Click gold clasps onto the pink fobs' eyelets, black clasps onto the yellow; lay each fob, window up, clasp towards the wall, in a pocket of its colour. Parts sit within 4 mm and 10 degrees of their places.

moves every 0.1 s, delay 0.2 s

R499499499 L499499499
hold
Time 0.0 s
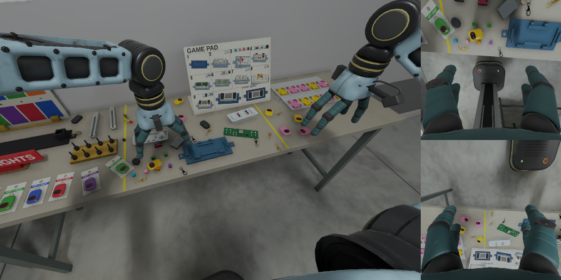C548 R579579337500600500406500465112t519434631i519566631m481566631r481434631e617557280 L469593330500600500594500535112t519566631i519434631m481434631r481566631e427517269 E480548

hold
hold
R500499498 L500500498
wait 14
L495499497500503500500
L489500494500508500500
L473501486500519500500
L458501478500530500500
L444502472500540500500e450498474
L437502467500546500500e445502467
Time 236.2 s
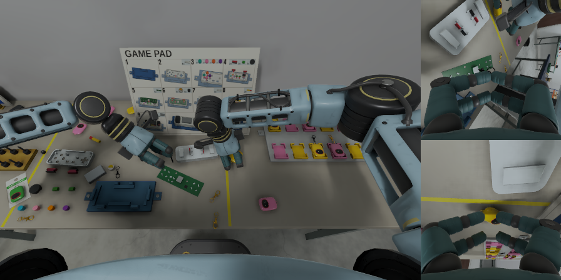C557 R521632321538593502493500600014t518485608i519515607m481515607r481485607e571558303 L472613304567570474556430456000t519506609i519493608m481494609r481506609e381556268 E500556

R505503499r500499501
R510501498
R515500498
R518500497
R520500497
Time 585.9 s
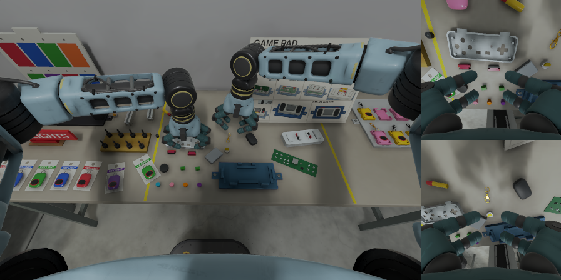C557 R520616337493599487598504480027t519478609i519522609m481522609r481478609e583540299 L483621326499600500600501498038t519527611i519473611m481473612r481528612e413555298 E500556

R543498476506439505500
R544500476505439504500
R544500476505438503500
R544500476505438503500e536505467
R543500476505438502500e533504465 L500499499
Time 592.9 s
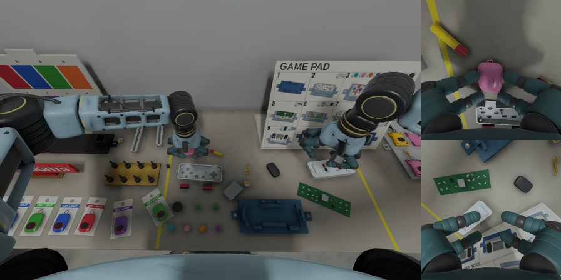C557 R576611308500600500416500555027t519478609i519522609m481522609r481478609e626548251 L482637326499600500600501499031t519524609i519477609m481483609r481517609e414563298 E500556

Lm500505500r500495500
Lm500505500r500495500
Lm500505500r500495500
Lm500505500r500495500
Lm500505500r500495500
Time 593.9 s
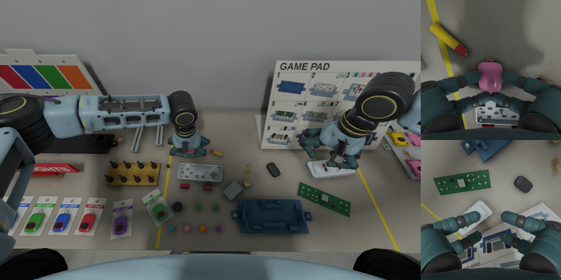C557 R576611308500600500416500555027t519478609i519522609m481522609r481478609e626548251 L482637326499600500600501499027t519522608i519479608m481493608r481507608e414563298 E500556

Li500506498m500504498r500496498
hold
hold
hold
hold
hold
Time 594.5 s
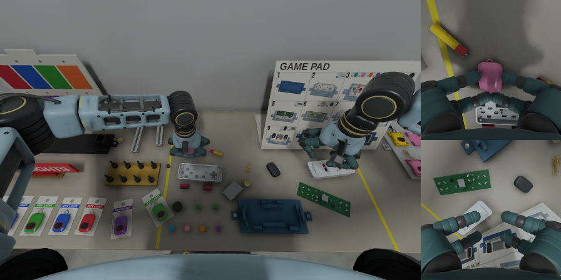C557 R576611308500600500416500555027t519478609i519522609m481522609r481478609e626548251 L482637326499600500600501499027t519522608i519479609m481494608r481506608e414563298 E500556

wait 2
R495499501500500501500 L500499499
R488499504500500504500 L500498499
R471500510501500510500 L499497499
R455500517502500516500 L499494499
R440500523503500521500 L499486499
R431499526503500524500 L499477500500501499500e497487501
R427499528503500526500e482496539 L499465499499502497500
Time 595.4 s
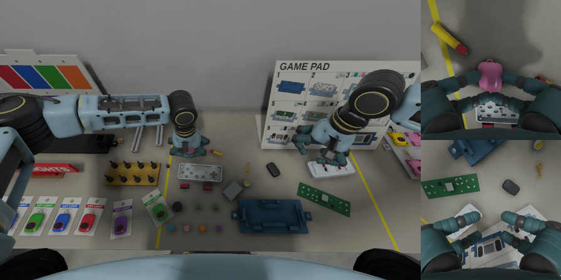C557 R565611312488599501417489555027t519478609i519522609m481522609r481478609e624547258 L483636326499600500600501498027t519522608i519479609m481494608r481506608e414563298 E500556

R425499529503500527500 L499457498497504494500
R425499529504500527500 L498457496495507487500i500507496m500504497r500496497
R425500529504500527500 L497463495492511480500t500496499i500508495m500505496r500495496
R425502528504500527500 L497476494491514473500t500495498i500509494m500506495r500494495
R426506528504500527500e469524536 L497487494491515470500i500511494m500507495r500493495
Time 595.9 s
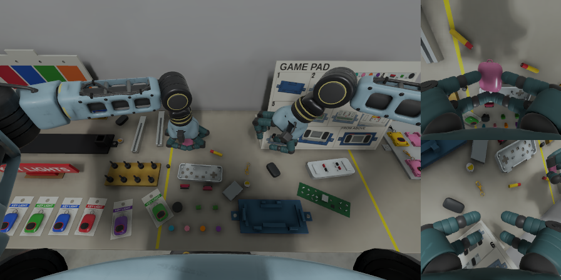C557 R534611325453588504427459554027t519478609i519522609m481522609r481478609e615548275 L483621325509600496599491493027t519522608i519479609m481494608r481506608e407557295 E500556

R434514525504500524500e470527531 L497496494492516468500t500494497i500512492m500508494r500492494
R445522521503501520500 L497500494493515467500i500513491m500508493r500491493
R464525514502501514500 L498502494494513468500
R480522507502501508500 L498502495496511472500t500494497
R492515502 L499504495498508479500m500508494
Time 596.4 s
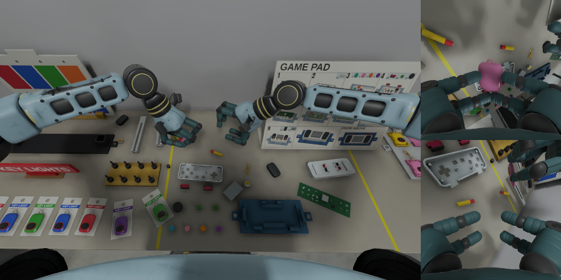C557 R507615335428569506443436551027t519478609i519522609m481522609r481478609e605556286 L483616323544588480585452477026t519521608i519479609m481495608r481505608e398563287 E500556

R495507500 L500506496499504487500
R492502500 L502505498t500495498i500511492m500507495r500493495
R486501500 L504503499t500498500i500508495m500504498r500496498
R480500500 L507501499i500507495m500503498r500497498
R477499500 L507500498t500498500
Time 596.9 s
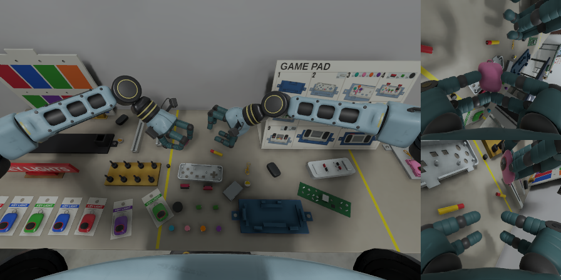C557 R501621337424564508448432551027t519478609i519522609m481522609r481478609e601562289 L483617321564571471565430471026t519521608i519479609m481495607r481505608e395569282 E500556

R476499500 L508500498
R477499500 L507500499
R482499500 L506500499
R488499500e490498506
Re495498503 L502499499
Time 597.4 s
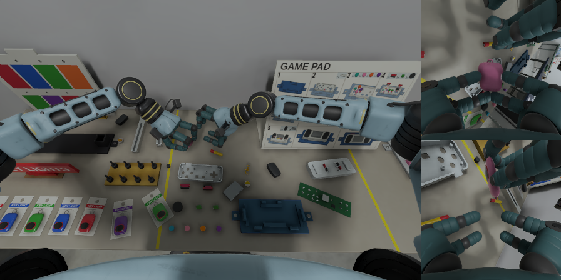C557 R492621338424564508448432551027t519478609i519522609m481522609r481478609e595562293 L486618321564571471564429471027t519522609i519479609m481494608r481506608e396570283 E500556

hold
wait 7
R501500498 L501499498
hold
Lt500497498i500506496
hold
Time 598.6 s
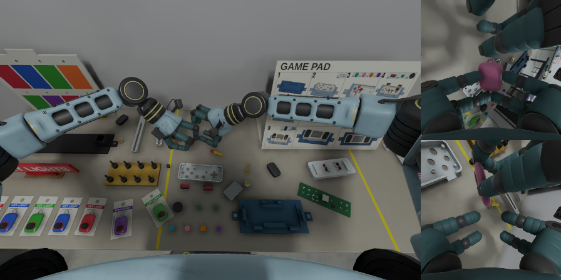C557 R489621338424564508448431551027t519478609i519522609m481522609r481478609e592561295 L487618321564571471565429471027t519522609i519479609m481494608r481506608e397570284 E500556

hold
hold
R499499497
R498499494499499501500
R496499491499498501500
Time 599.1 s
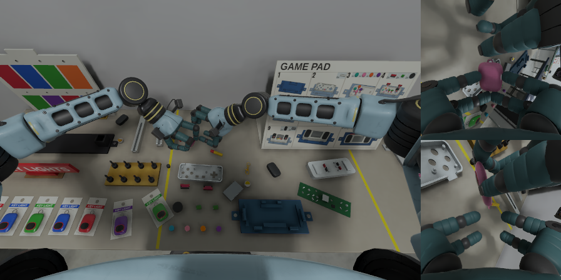C557 R489621338424564508448431551027t519478609i519522609m481522609r481478609e593561295 L487618321564571471565429471027t519522609i519479609m481494608r481506608e397570284 E500556

R495500490499498501500
R494500489499498501500
R495500489
R496499491499498501500
R497499494
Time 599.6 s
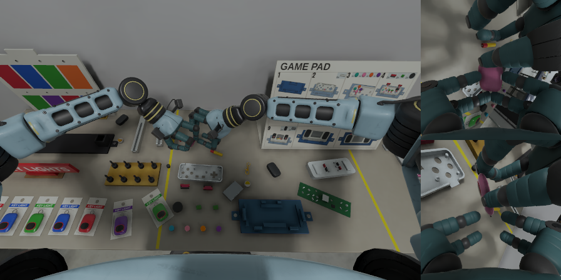C557 R487621335423563505448432551027t519478609i519522609m481522609r481478609e592562294 L487618321564571471565429471027t519522609i519479609m481494608r481506608e397570284 E500556

hold
hold
hold
Rt500505500i500495500m500495500r500505500
hold
Rt500505500r500505500
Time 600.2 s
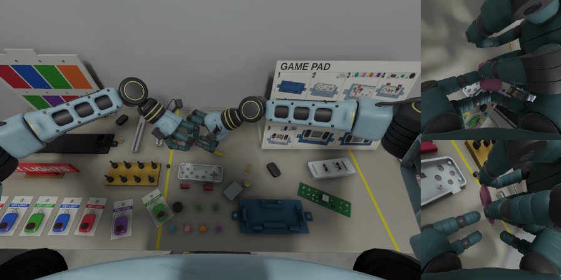C557 R486621333422563504447432550027t519478609i519522609m481522609r481478609e592563295 L487618321564571471565429471027t519522609i519479609m481494608r481506608e397570284 E500556

Rt500505500i500496500m500495500r500505500
Rt500505500i500496500m500495500r500505500
Rt500505500i500496500m500495500r500505500
Rt500505499i500496500m500495500r500505500
Rt500499499i500496500m500495500r500505500 L501500499
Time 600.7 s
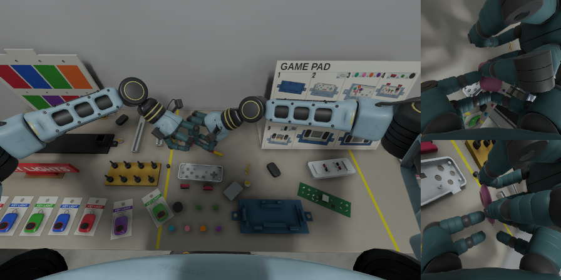C557 R486621333422563503447432550014t519486609i519516609m481515609r481485609e592563295 L487618321564571471565429471027t519522609i519479609m481494608r481506608e397570284 E500556

Ri500500501m500495500r500505500 L501500499500501500500
Rt500498500i500501500m500495500r500505500
Rm500495500r500505500
Ri500499500m500499500r500501500
Rt500502499i500496498m500499498r500501498
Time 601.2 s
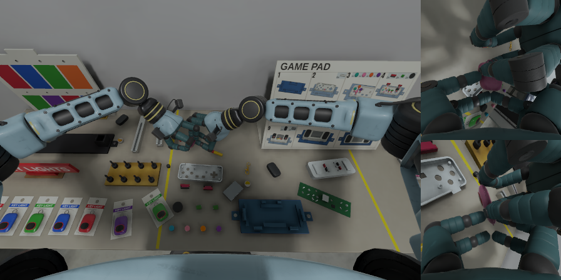C557 R486621333422563504447432550011t519486609i519513609m481508609r481492609e592563294 L487618321564571470564429471027t519522609i519479609m481494608r481506608e397570284 E500556

Rt500504498i500494497m500497497r500503497
Rt500503498
Ri500496498
hold
hold
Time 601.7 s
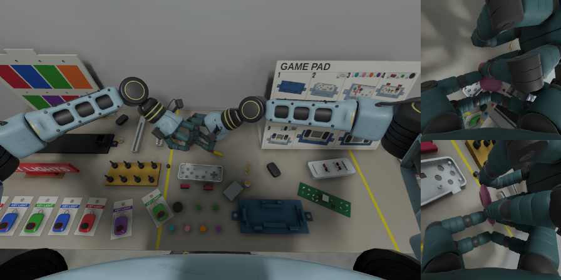C557 R486621333422563503447432550008t519487609i519511608m481506608r481494608e592563295 L487618321564571470564429470027t519522609i519479609m481494608r481506608e397570284 E500556

Lt500498500i500503499m500502499r500498499
Lt500499500i500500501m500499500r500499500
Rm500497498r500503498 Lt500502500i500498500m500498500r500502500
Rt500503498 Lt500503501i500496500m500496500r500504500
Lt500508506i500492504m500485500r500516500
Ri500496498 Lt500512509i500490507m500481503r500519503
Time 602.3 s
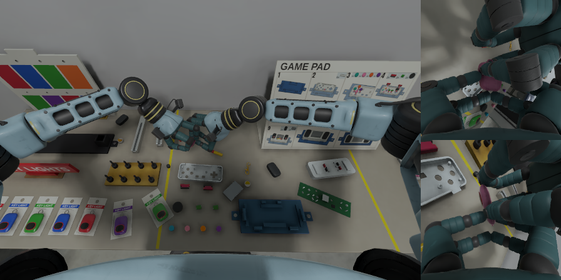C557 R486621333422563504447432550008t519487608i519511608m481506608r481494608e592563295 L487618321564571470564429470029t519523609i519478609m481492609r481507609e397570284 E500556

Lt500506504i500496503
Lt500498498i500500499
Lt500494495
Rm500496498r500504498 Lr500502500
hold
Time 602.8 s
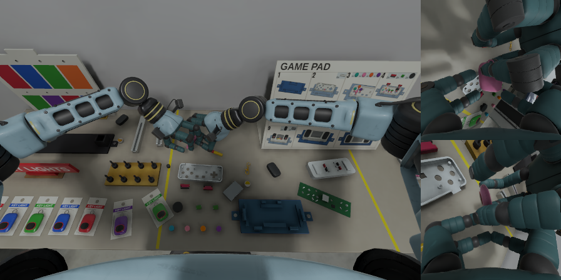C557 R486621333422563504447432550007t519487608i519511608m481506608r481494608e592563295 L487618321564571470564429471042t519530614i519472613m481474611r481526611e397570284 E500556

Rt500504498
Ri500495497r500504497
hold
hold
hold
hold
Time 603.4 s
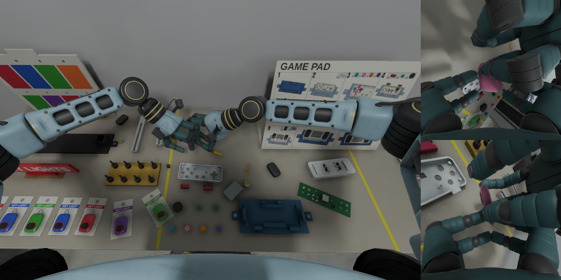C557 R486621333422563504447432550007t519488608i519511608m481506608r481494608e592563295 L487618321564571470564429471038t519527611i519473611m481473611r481527611e397570284 E500556

hold
L499498500
L497496500
L493493501
L489488501
L484485498
L480483493
L479484490
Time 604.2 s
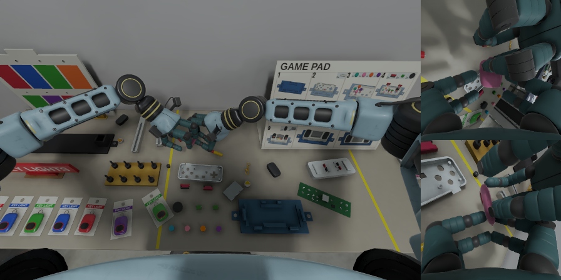C557 R486621333422563504447432550007t519488608i519511608m481506608r481494608e592563295 L485616321564571470564429470038t519527611i519473611m481473611r481527611e396569283 E500556

L480486489
R501496499500500499500 L485489491500500500500e489491490
R502491499500500498500 L492493494
R506487501500499494500 L497497497
R513485504500497488500
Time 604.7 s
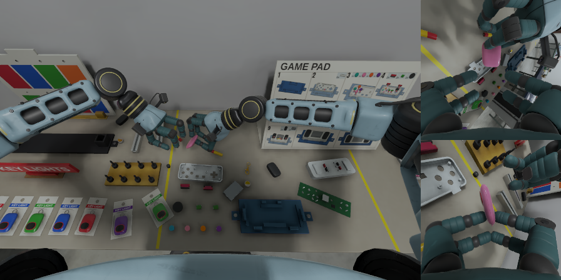C557 R486621333422563503447432550007t519488608i519511608m481506608r481494608e592562295 L477610318564571471564429470038t519527611i519473611m481473611r481527611e390566278 E500556

R520487507501495480500e491466508
R526491509500493473500e483462510
R530495511500492469500
R532496512499491467500
R533497512498490467500
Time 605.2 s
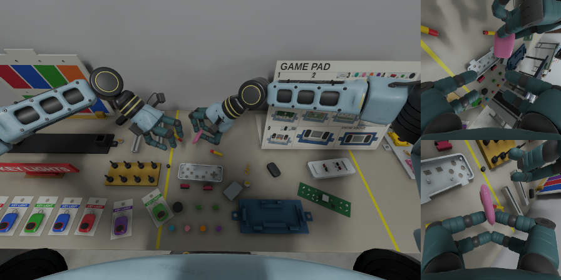C557 R493616335440580499429447546007t519488608i519511608m481506608r481494608e588549298 L476609318564571471564429471038t519527611i519473611m481473611r481527611e389565277 E500556

R533498512497490466500
R533499512496489466500
R533499512496489466500e455487509
R532503511495489467500e453495508
R530511510494490469500e452503506
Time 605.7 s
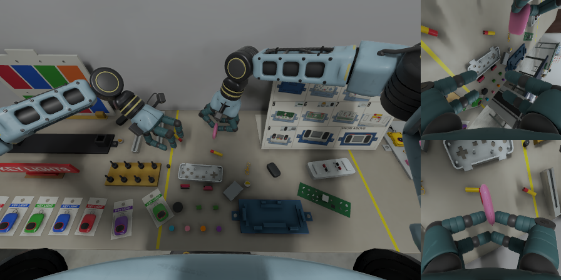C557 R508617340485598490407489535007t519488608i519511608m481506608r481494608e574541302 L476609318564571471564429471038t519527611i519473611m481473611r481527611e389565277 E500556

R526519508495491474500
R519526506496494480500
R512525503498496488500
R506519501499498494500
R503511499
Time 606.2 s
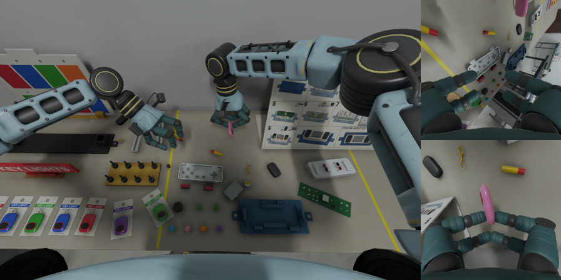C557 R520622344522596484406525523007t519488608i519511608m481506608r481494608e561543303 L476609318564571471564429471038t519527611i519473611m481473611r481527611e389565277 E500556

hold
hold
R501500499
hold
hold
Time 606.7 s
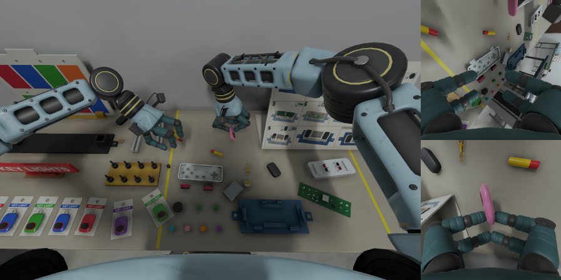C557 R521627345527595483407531521007t519488608i519511608m481506608r481494608e557547304 L476609318564571471564429471038t519527611i519473611m481473611r481527611e389565277 E500556

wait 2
R501501499
R501503499
R501507499
R501511499
R501515499
R501517499
R501515499
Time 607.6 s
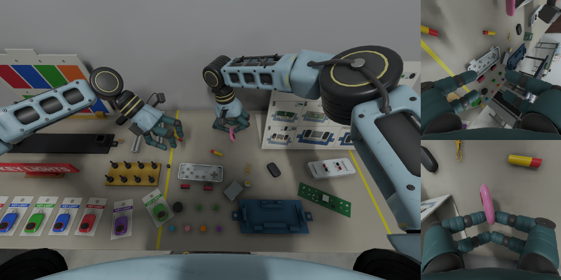C557 R521629345527595483407531521007t519488608i519511608m481506608r481494608e557548304 L476609318564571471564429471038t519527611i519473611m481473611r481527611e389565277 E500556

R501512499
R500507499
R500504499
hold
R501500499
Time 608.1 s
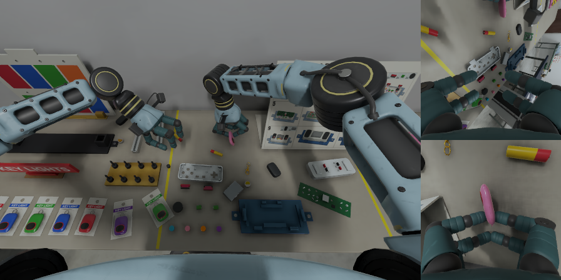C557 R521635345527595483407531521007t519488608i519511608m481506608r481494608e556552304 L476609318564571471564429471038t519527611i519473611m481473611r481527611e389565277 E500556

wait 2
R501499499500500499500
Rt500502499i500496498m500497498r500503498
Rt500501499i500499499m500499499r500501499
Rt500499500i500501500m500501500r500499500
Rt500497500i500503500m500503500r500497500
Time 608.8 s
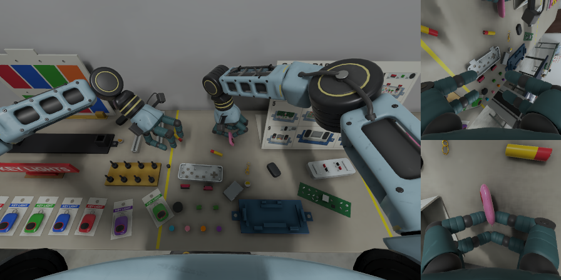C557 R521636345528594483407531521007t519487609i519511608m481506608r481494608e555553304 L476609318564571471564429471038t519527611i519473611m481473611r481527611e389565277 E500556

Rt500495500i500505500m500505500r500495500
Rt500486502i500515501m500517501r500483501
Rt500490501i500512501m500516501
Rt500494500r500487501
hold
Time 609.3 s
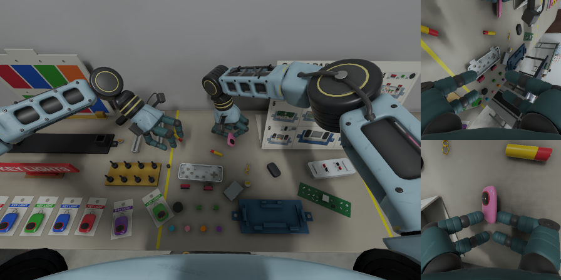C557 R521636345528594483407531521025t519478610i519519609m481516609r481484609e555553304 L476609318564571471564429471038t519527611i519473611m481473611r481527611e389565277 E500556

hold
hold
Rm500501500
hold
R501499499
hold
hold
R501498499
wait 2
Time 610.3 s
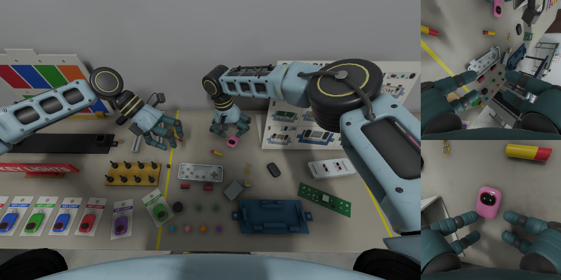C557 R521635345528594483407531521034t519475609i519525610m481525609r481475610e555553304 L476609318564571471564429471038t519527611i519473611m481473611r481527611e389565277 E500556

hold
R501500499
R501500502
R500499504
R500497507
R500494509
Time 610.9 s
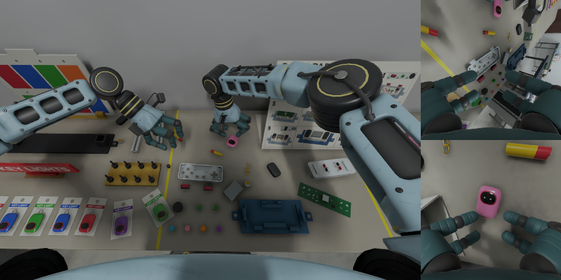C557 R521635346528594483407531521034t519475609i519525610m481525609r481475610e555553304 L476609318564571471564429471038t519527611i519473611m481473611r481527611e389565277 E500556

R500486508
R500479505
R500472502e501483500 Le501501501
R501469500
R501471499
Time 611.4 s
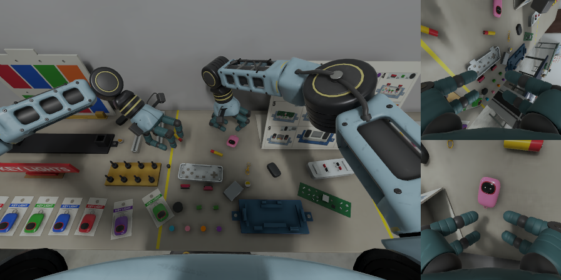C557 R521630349528594483407531521034t519475609i519525609m481525609r481475610e553553303 L476609318564571471564429471038t519527611i519473611m481473611r481527611e389565277 E500556

R501477499
R501486499
hold
R501497499
hold
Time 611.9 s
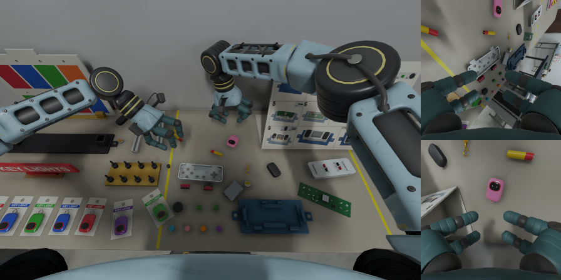C557 R521621349528594483407531521034t519475609i519525609m481525609r481475610e554546304 L476609318564571471564429471038t519527611i519473611m481473611r481527611e389565277 E500556

hold
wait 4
R502500498
hold
hold
hold
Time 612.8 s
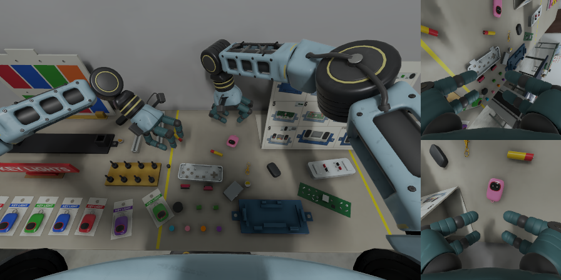C557 R521620349528594483407531521034t519475609i519525609m481525609r481475610e554546303 L476609318564571471564429471038t519527611i519473611m481473611r481527611e389565277 E500556

R502499497499496502500t500505500i500495500m500495500r500504500
R502499494498491503500
R503499488495479507500t500505500m500495500r500504500
R505499481492467511500t500505500i500495500m500495500r500505500e526490499
R507499475489455515500t500501499i500498499m500498499r500502499
R507498471489448517500t500503498i500495497m500496497r500505497
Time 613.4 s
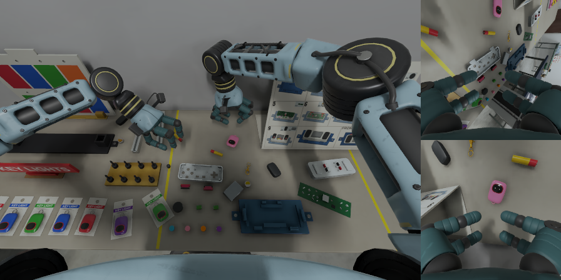C557 R521620348527595484405529510025t519480609i519521609m481521609r481478610e557545304 L476609318564571471564429471038t519527611i519473611m481473611r481527611e389565277 E500556

R507498470489445518500t500501499i500498499m500499499r500502499
R507498470490443518500t500503499i500496498m500497498r500504498e538498493
R507499470492443518500t500503499i500496498m500495498r500505498e535498492
R507499470493442518500t500500501i500500501m500500501r500500501
R507499469495442517500m500501502r500499502
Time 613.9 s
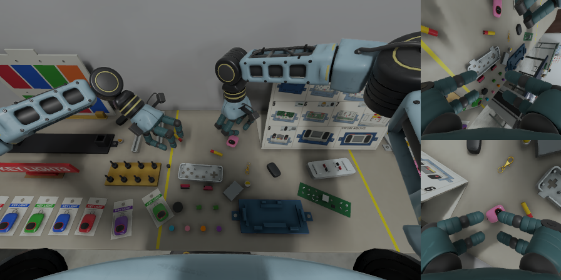C557 R523620337515598485421503439017t519483608i519516608m481517608r481483608e574542302 L476609318564571471564429471038t519527611i519473611m481473611r481527611e389565277 E500556

R507499469496442517500
R507499469498442517500e531504487
R507499470499442517500
R507500470501442517500
R507503471502443517500
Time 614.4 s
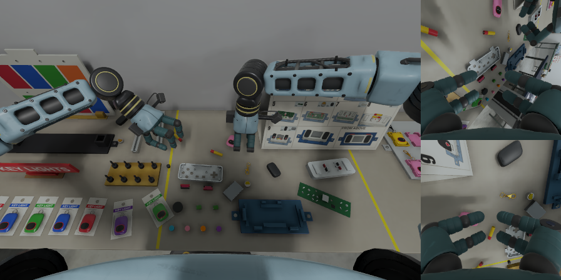C557 R526620323501599486505486401016t519483609i519516609m481516609r481484609e591543296 L476609318564571471564429471038t519527611i519473611m481473611r481527611e389565277 E500556

R506510474503450515500e523511486
R505517478503459512500e515511490
R503520485502473507500
R502519492502485504500
R501512496
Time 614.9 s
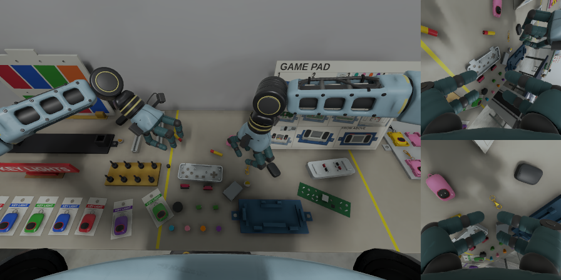C557 R528623313491599486569496428016t519483609i519516609m481516609r481484609e600546291 L476609318564571471564429471038t519527611i519473611m481473611r481527611e389565277 E500556

R501506499
hold
hold
hold
hold
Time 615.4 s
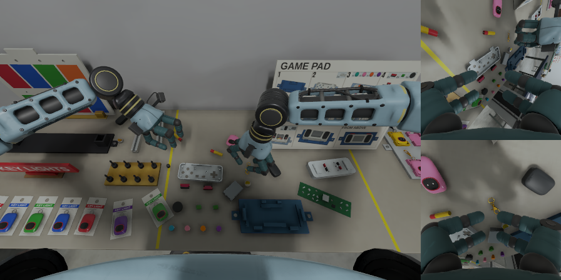C557 R528628311489598487578500438016t519483609i519516609m481516609r481484609e601548290 L476609318564571471564429471038t519527611i519473611m481473611r481527611e389565277 E500556

hold
hold
hold
R499499499
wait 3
R500502499500502500500
R499505498500503500500
R498513497500505500500
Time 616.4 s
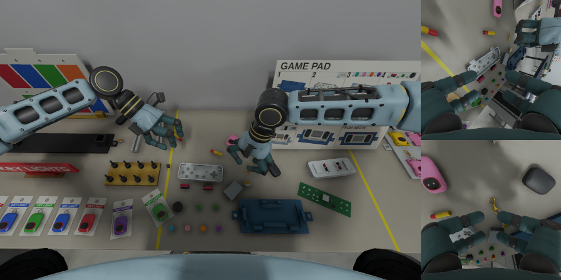C557 R528627311489599487578500438016t519483609i519516609m481516609r481484609e601548290 L476609318564571471564429471038t519527611i519473611m481473611r481527611e389565277 E500556

R498519497500505500500
R499522498500504500500
R500522498
R500516499
R500510499
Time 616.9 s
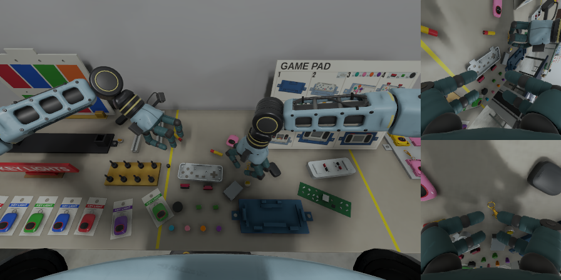C557 R527634310489598487574500433016t519483609i519516609m481516609r481484609e600551291 L476609318564571471564429471038t519527611i519473611m481473611r481527611e389565277 E500556

hold
hold
Rt500499501i500501501
Rt500504501i500496501m500495500r500505500
hold
Rt500504501r500505500
